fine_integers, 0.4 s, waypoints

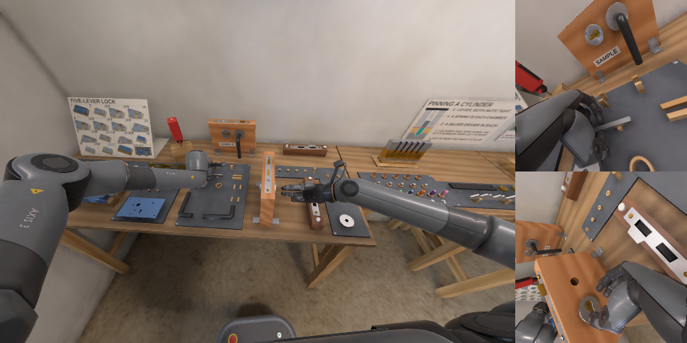R 519 -141 119, 12 99 2, 46 -4 -89, 38, tips 17 19 124, 26 74 124, 6 74 124, -13 40 66. L 716 177 13, 4 0 -100, -98 -18 -3, 7, tips 17 -30 108, 25 -63 109, 6 -44 75, -13 -41 66. Base. Camera 131 -6 612, 70 -5 -71, -7 -100 0
51910,-14066,11905,-15448,-2832,-4766,3821,1708,1945,12354,2601,7405,12433,560,7426,12437,-1311,4026,6634,71648,17742,1254,-23997,19964,-474,692,1748,-2983,10807,2539,-6280,10918,560,-4370,7523,-1316,-4075,6621,0,0,0

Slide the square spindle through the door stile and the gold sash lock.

51902,-14064,11916,-15447,-2831,-4765,3873,1711,1941,12329,2628,7436,12438,560,7404,12435,-1335,4024,6646,71661,17724,979,-23996,19960,-478,658,1758,-2988,10816,2524,-6297,10925,560,-4372,7480,-1308,-4085,6622,0,0,3
